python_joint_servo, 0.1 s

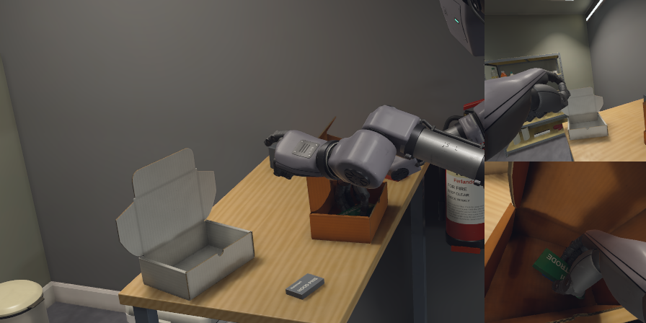R joints -28 -2 95 -37 -43 61, 281 -320 885, 0 0 -100, 76 -65 0, 41, tips 16 15 125, 23 71 126, 5 71 126, -13 70 122, -32 65 109. L joints -22 34 136 70 -35 -7, 400 173 1202, 26 -69 -68, -78 26 -57, 0, tips 32 -78 94, 27 -111 121, 5 -40 64, -11 -37 59, -27 -36 54. Torso joints 689. Base. Camera 330 1408 1665, 12 -93 -34, -99 -9 -11
right.servo_j([-0.489, -0.031, 1.663, -0.642, -0.749, 1.070])
right.gripper.move(0.041)
right.move_thumb(0.016, 0.015, 0.125)
right.move_index(0.023, 0.071, 0.126)
right.move_middle(0.005, 0.071, 0.126)
right.move_ring(-0.013, 0.070, 0.122)
right.move_little(-0.032, 0.065, 0.109)
left.servo_j([-0.379, 0.600, 2.375, 1.229, -0.615, -0.128])
left.gripper.move(0.000)
left.move_thumb(0.032, -0.078, 0.094)
left.move_index(0.027, -0.111, 0.121)
left.move_middle(0.005, -0.040, 0.064)
left.move_ring(-0.011, -0.037, 0.059)
left.move_little(-0.027, -0.036, 0.054)
torso.move(0.689)
base.move(0.000, 0.000, 0.000)

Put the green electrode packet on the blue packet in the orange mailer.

right.gripper.move(0.043)
right.move_thumb(0.017, 0.014, 0.125)
right.move_index(0.023, 0.073, 0.126)
right.move_middle(0.005, 0.073, 0.126)
right.move_ring(-0.013, 0.072, 0.122)
right.move_little(-0.032, 0.067, 0.109)
left.move_thumb(0.032, -0.078, 0.095)
left.move_ring(-0.011, -0.038, 0.059)
left.move_little(-0.027, -0.036, 0.055)
